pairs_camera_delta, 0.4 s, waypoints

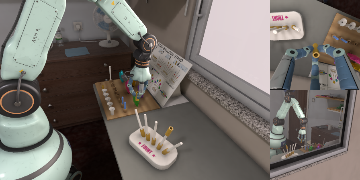R 14 22 799, -9 84 53, -16 -54 83, 11, tips 0 -12 146, 13 8 146, -11 7 146. Base. Camera 652, 3 -83 -56

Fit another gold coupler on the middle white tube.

position x=+44 y=+22 z=-87 rotation rx=+1.3 ry=-1.8 rz=-3.8 grip=-11 thumb thumb_x=+0 thumb_y=+8 thumb_z=-4 index index_x=-11 index_y=-5 index_z=-5 middle middle_x=+11 middle_y=-4 middle_z=-5 | base forward=+0 left=+0 turn_left=+0.0
